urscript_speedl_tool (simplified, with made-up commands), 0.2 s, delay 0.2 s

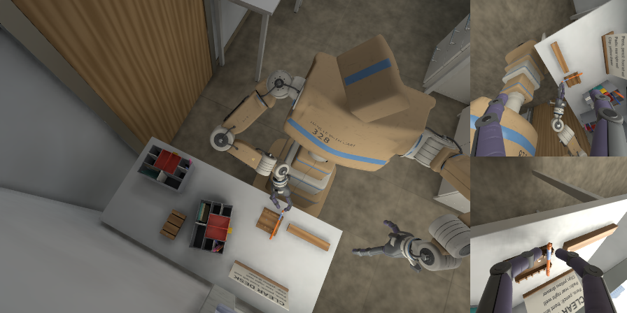R 215 1276 162, 15 78 -61, 79 -47 -40, 20, tips 0 -19 146, 0 18 147. L 446 932 22, -20 96 21, -79 -3 -61, 126, tips 0 75 146, 0 -74 147. Base. Camera 1316, 0 95 30, 100 0 0

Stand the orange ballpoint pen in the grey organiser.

right: speedl(in_tool([-0.001, 0.001, 0.009, 0.00, 0.00, 0.00]), a=5)
right: rq_move(214)
right: set_thumb([0.000, 0.000, 0.000])
right: set_index([0.000, 0.000, 0.000])
left: speedl(in_tool([0.002, 0.001, 0.000, 0.00, 0.00, 0.00]), a=5)
left: rq_move(0)
left: set_thumb([0.000, 0.000, 0.000])
left: set_index([0.000, 0.000, 0.000])
set_base([0.000, 0.000, 0.00])
